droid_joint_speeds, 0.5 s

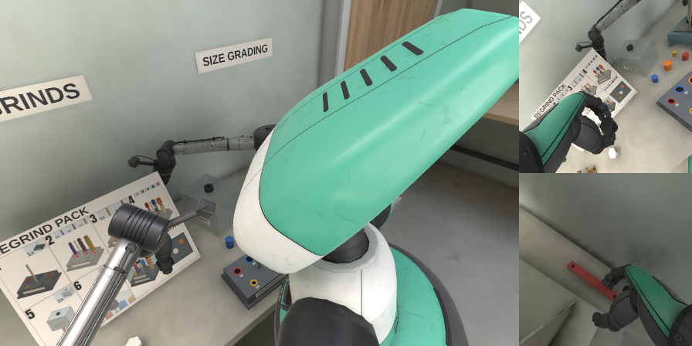R joints 92 50 -88 64 92 -60 45, 651 -303 86, -17 47 -87, 87 -34 -35, 54, tips 15 13 124, 24 81 125, 6 81 125, -10 40 66, -21 40 59. L joints 91 35 -65 128 70 -85 45, 388 -22 243, 1 1 -100, -72 70 0, 28, tips 15 -26 124, 24 -69 125, 6 -70 124, -10 -42 56, -22 -42 51. Torso joints 225. Base. Camera 67 277 712, 26 -78 -56, -96 -28 -5

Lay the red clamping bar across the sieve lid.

[-0.14, -0.14, 0.03, -0.17, -0.03, 0.22, -0.11, 0.44, 0.000, 0.000, 0.000, 0.000, 0.000, 0.000, 0.000, 0.000, 0.000, 0.000, 0.000, 0.000, 0.000, 0.000, 0.000, 0.00, 0.00, 0.00, 0.00, 0.00, 0.00, 0.00, 0.86, 0.000, 0.000, 0.000, 0.000, 0.000, 0.000, 0.000, 0.000, 0.000, 0.000, 0.000, 0.000, 0.000, 0.000, 0.000, 0.001, 0.000, 0.000, 0.000]
